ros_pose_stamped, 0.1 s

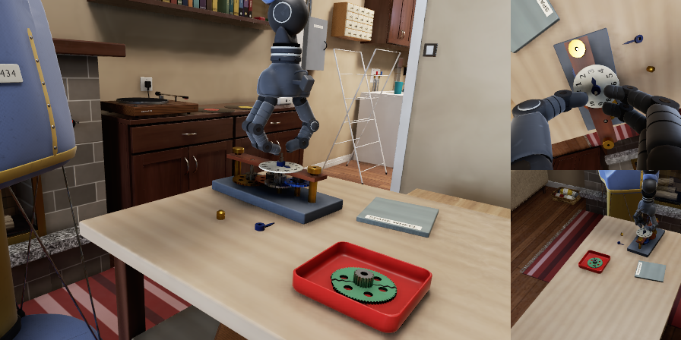R 772 -45 113, 1 0 -100, -82 -58 -1, 22, tips 0 -23 159, 15 21 160, -15 21 160. Camera 845 -822 278, -15 95 -26, 98 17 4
pose: {position: {x: 0.7719, y: -0.0454, z: 0.1133}, orientation: {x: -0.888, y: 0.459, z: -0.004, w: 0.003}}
gripper: {position: 0.0221}
thumb: {thumb_x: 0.0000, thumb_y: -0.0233, thumb_z: 0.1588}
index: {index_x: 0.0152, index_y: 0.0212, index_z: 0.1599}
middle: {middle_x: -0.0152, middle_y: 0.0214, middle_z: 0.1600}

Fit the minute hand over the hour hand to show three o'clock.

pose: {position: {x: 0.7689, y: -0.0643, z: 0.1248}, orientation: {x: -0.933, y: 0.360, z: -0.004, w: 0.003}}
thumb: {thumb_x: 0.0000, thumb_y: -0.0231, thumb_z: 0.1588}
index: {index_x: 0.0152, index_y: 0.0213, index_z: 0.1598}
middle: {middle_x: -0.0152, middle_y: 0.0206, middle_z: 0.1594}
